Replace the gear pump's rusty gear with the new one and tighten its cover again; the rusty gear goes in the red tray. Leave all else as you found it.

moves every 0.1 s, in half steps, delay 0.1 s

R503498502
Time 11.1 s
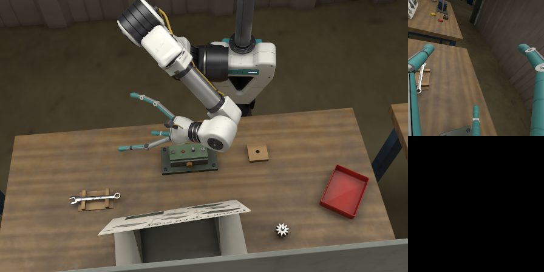C557 R439787450412534533538510592175t500404700i583548700m417548700e452705478

B497502500
B489509500
R504496505 B478518500
B468526500
B461532500
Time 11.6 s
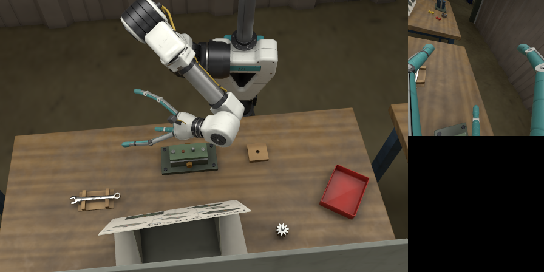C557 R445787458412535533539510592175t500404700i583548700m417548700e460705486

B456536501
B453538501
B452537500
B455534500
B461530500
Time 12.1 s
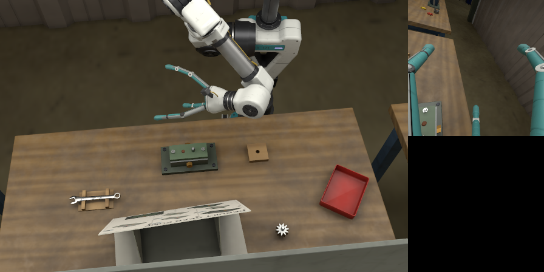C557 R468787483412534533538510592175t500404700i583548700m417548700e481705510

B469524500
B479516500
B490508500
hold
hold
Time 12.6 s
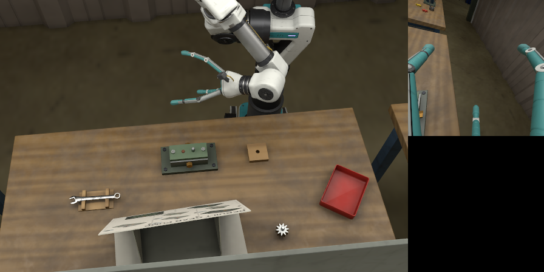C557 R476787492412534533538510592175t500404700i583548700m417548700e487706520

hold
hold
hold
hold
hold
